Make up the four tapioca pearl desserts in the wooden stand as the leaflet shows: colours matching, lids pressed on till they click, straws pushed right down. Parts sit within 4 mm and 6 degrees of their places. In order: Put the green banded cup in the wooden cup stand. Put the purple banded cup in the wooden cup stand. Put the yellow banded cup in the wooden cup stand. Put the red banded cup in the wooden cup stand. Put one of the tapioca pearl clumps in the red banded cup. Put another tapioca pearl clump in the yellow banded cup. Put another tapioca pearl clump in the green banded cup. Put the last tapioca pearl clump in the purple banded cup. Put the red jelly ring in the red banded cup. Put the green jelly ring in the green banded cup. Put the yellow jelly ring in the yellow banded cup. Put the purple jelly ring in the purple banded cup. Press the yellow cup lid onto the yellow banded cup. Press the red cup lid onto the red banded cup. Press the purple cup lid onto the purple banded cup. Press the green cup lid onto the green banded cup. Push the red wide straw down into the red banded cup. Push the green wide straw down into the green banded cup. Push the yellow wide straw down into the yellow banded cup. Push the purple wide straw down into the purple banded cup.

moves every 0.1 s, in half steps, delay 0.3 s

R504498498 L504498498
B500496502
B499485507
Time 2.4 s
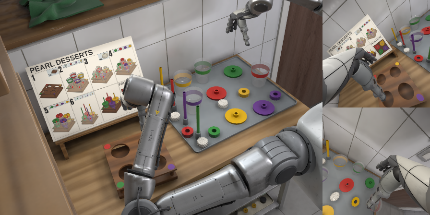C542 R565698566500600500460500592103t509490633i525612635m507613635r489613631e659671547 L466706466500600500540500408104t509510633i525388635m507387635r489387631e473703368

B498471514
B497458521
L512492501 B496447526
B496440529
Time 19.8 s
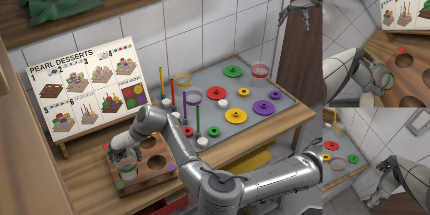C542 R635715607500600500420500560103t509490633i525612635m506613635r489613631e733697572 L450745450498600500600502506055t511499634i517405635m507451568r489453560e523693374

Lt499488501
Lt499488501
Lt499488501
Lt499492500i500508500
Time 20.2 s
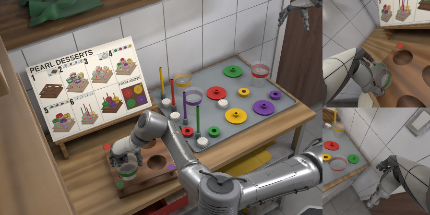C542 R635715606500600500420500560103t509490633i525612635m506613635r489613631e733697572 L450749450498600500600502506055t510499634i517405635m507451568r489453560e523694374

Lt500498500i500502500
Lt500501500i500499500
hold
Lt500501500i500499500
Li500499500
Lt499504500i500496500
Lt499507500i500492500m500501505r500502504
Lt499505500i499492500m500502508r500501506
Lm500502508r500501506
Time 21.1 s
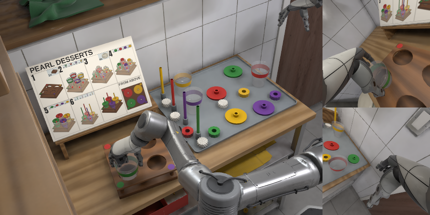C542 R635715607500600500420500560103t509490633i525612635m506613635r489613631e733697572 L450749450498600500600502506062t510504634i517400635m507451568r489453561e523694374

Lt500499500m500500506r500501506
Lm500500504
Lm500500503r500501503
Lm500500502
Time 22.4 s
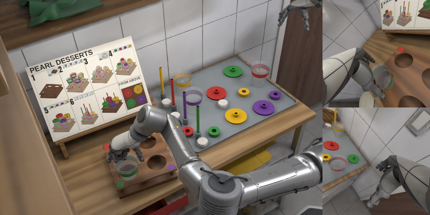C542 R635715607500600500420500560103t509490633i525612635m506613635r489613631e733697572 L450740451498600500600502505069t509507634i516391635m507453580r489456571e523691374

L554470585500516500500
L559474593500518500500
L561480592500520500500
L561482592500520500500
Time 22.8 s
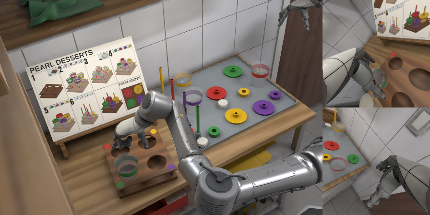C542 R635715607500600500420500560103t509490633i525612635m506613635r489613631e733697572 L458733463499600499600501496069t509507634i516391635m507453580r489456571e520695380

L560482591501518498500
L561480592501518498500
L563482591500520500500e485518578
L564482589500520500500e488514578
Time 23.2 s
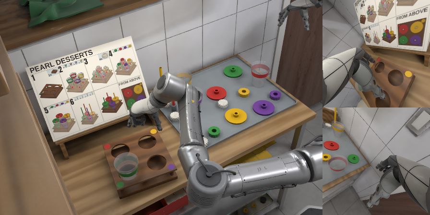C542 R635715607500600500420500560103t509490633i525612635m506613635r489613631e733697572 L471729483499600500598501482069t509507634i516391635m507453580r489456571e516702393

L564482589501518498500e491512580
L564484589501518498500
L564484589501520498500
L566484589500520500500
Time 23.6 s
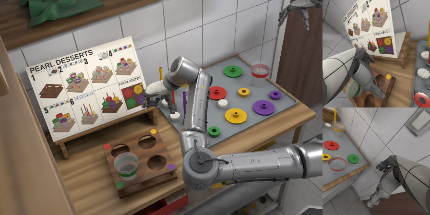C542 R635715607500600500420500560103t509490633i525612635m506613635r489613631e733697572 L484726502499600500595501469069t509507634i516391635m507453580r489456571e513704409

L569486585500518500500
L571488582503518500500
L571492579503518500500
L563502569500516500500
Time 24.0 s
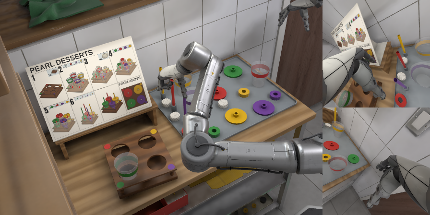C542 R635715607500600500420500560103t509490633i525612635m506613635r489613631e733697572 L500723523499600499589500454069t509507634i516391635m507453580r489456571e514706427

L555512557500514500500e514508552
L545530543501512498500
L534548532501510498500
L522572521501508498500
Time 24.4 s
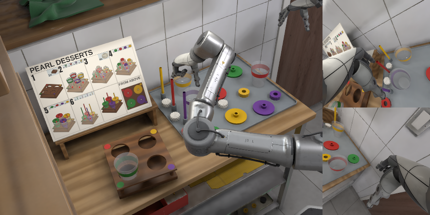C542 R635715607500600500420500560103t509490633i525612635m506613635r489613631e733697572 L511723536499600499584500446069t509507634i516391635m507453580r489456571e517708441

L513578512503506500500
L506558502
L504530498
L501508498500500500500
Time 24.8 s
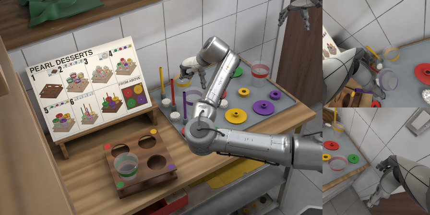C542 R635715607500600500420500560103t509490633i525612635m506613635r489613631e733697572 L517739542500600500580500440069t509507634i516391635m507453580r489456571e518715444

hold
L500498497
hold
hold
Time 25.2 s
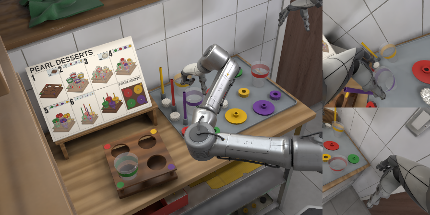C542 R636715607500600500420500560103t509490633i525612635m506613635r489613631e733697572 L517741542500600500580500440069t509507634i516391635m507453580r489456571e518718443

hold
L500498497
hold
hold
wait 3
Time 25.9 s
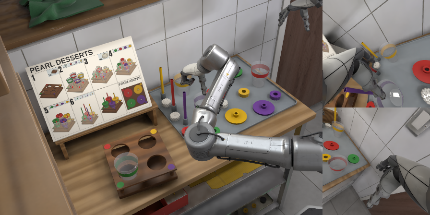C542 R635715607500600500420500560103t509490633i525612635m506613635r489613631e733697572 L517741542500600500580500440069t509507634i516391635m507453580r489456571e518718443

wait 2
L502498497
L512498487500506500500
L523498475500512500500
L536498464500518500500e490496466
L542498459500520500500e492498464
L536498464500516500500e494502471
L526498475500512500500e497504483
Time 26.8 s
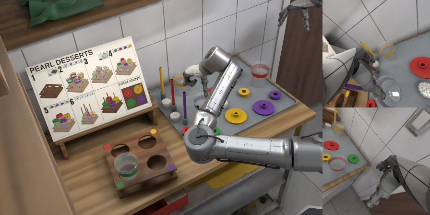C542 R635715607500600500420500560103t509490633i525612635m506613635r489613631e733697572 L521741538500600500575500434069t509507634i516391635m507453580r489456571e516717438

L515500486e499500494
L508500493
L504498495500502497500
hold
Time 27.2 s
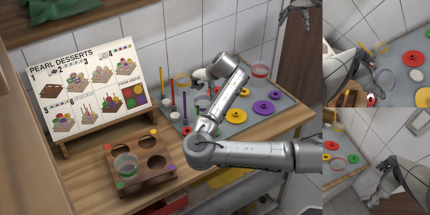C542 R635715607500600500420500560103t509490633i525612635m506613635r489613631e733697572 L527741532499600500569501428069t509507634i516391635m507453580r489456571e515718433

hold
hold
L501520498
L501540498
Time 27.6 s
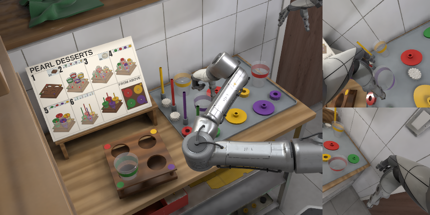C542 R635715607500600500420500560103t509490633i525612635m506613635r489613631e733697572 L527741532500600500569500427069t509507634i516391635m507453580r489456571e515717432

L500550497
L500544497
L501528498
L501514498
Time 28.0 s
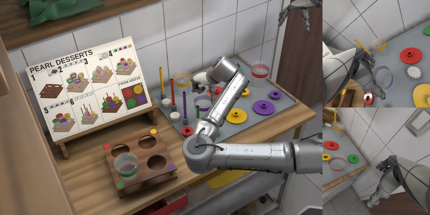C542 R635715607500600500420500560103t509490633i525612635m506613635r489613631e733697572 L527749532500600500569500427069t509507634i516391635m507453580r489456571e516721431

hold
hold
hold
Lt500497500i500502500
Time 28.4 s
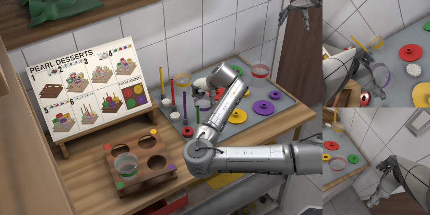C542 R635715607500600500420500560103t509490633i525612635m506613635r489613631e733697572 L527752532500600500569500427069t509507634i516391635m507453580r489456571e516724431

Lt501495500i500504500
Li500505500
Lt501496500i500505500
Lt501496500i500505500
Lt501495500i500505500
Lt501496500i500505500
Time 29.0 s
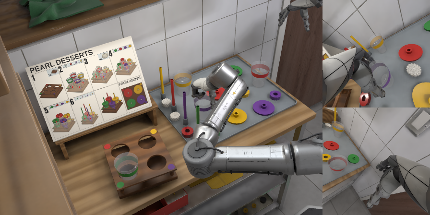C542 R635715607500600500420500560103t509490633i525612635m506613635r489613631e733697572 L527752532500600500569500427059t510501634i516398635m507453580r489456571e516724431

Lt500499500i500501500
Lt500494501i500505501m500500499r500500499
Lt500489501i500510501m500500496r500500497
L500492497t500488501i500512501
L500480497t500488500m500500497r500500497
L501452496t500488500m500500497r500500497
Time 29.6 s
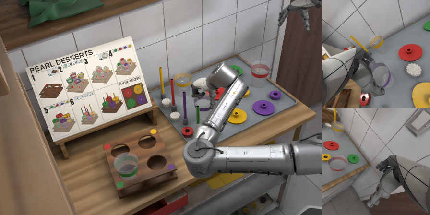C542 R635715607500600500420500560103t509490633i525612635m506613635r489613631e733697572 L527752532500600500569500427054t511498634i516402636m507453578r489456570e516724431

L501416496t500488500m500500497r500500497
L499392492500502500500t500488500m500500497r500499497
L495384486500504500500t500488500m500500497r500499497e496434509
L490388480t500488501m500500497r500499497e496434502
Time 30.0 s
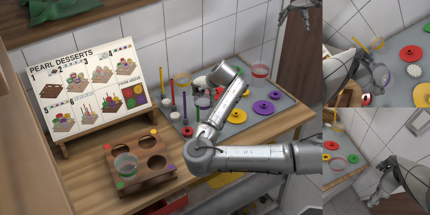C542 R635715607500600500420500560103t509490633i525612635m506613635r489613631e733697572 L527746531500600500569500427053t511497634i516402636m507453575r489456566e515719432

L487392473500502500500t500488501m500500497r500499497
L483400463500504500500t500488501m500499497
L477412453t500488500r500499499
L471426444500502500500t500488500i501511500m500499499
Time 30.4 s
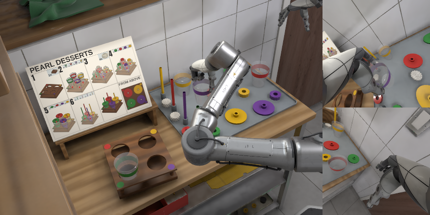C542 R635715607500600500420500560103t509490633i525612635m506613635r489613631e733697572 L525722529500600500567500426054t511497634i516402636m507453571r489455562e514705431

L468440439500502500500t500488500m500499499
L462458430t500488501
L458474422t499488501i500510501
L455486412499496502500t499488501
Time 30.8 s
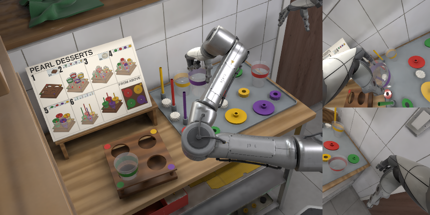C542 R635715607500600500420500560103t509490633i525612635m506613635r489613631e733697572 L520705519500600501565501424054t511497634i517403636m507452568r489454560e514697422

L451496404497494500500t499488500
L446504401498490499500t499488500
L443508401500484500500t499488500
L439512403500478500500t499489500e536464397
